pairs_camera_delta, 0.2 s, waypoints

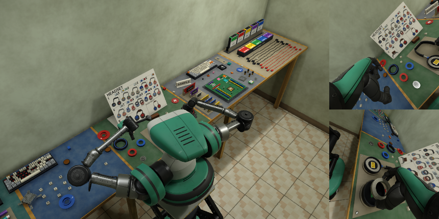R 78 117 1826, -1 71 70, -98 14 -16, 67, tips 15 5 124, 24 86 125, 6 88 126, -10 41 65, -21 40 58. L -194 135 1524, 1 70 72, 46 63 -62, 32, tips 15 -14 109, 15 -79 110, 6 -44 74, -10 -40 66, -22 -39 59. Base. Camera 1426, 0 -72 -70

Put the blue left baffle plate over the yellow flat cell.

R: position x=+0 y=+0 z=+0 grip=-2 thumb thumb_x=+0 thumb_y=+1 thumb_z=+0 index index_x=+0 index_y=-1 index_z=+0 middle middle_x=+0 middle_y=+0 middle_z=+0 ring ring_x=+0 ring_y=+0 ring_z=+0 little little_x=+0 little_y=+0 little_z=+0 | L: position x=-46 y=+24 z=-25 rotation rx=-0.4 ry=-0.1 rz=+0.1 grip=+1 thumb thumb_x=+0 thumb_y=+1 thumb_z=+0 index index_x=+0 index_y=+0 index_z=+0 middle middle_x=+0 middle_y=+0 middle_z=+0 ring ring_x=+0 ring_y=+0 ring_z=+0 little little_x=+0 little_y=+0 little_z=+0 | base forward=+0 left=+0 turn_left=+0.0
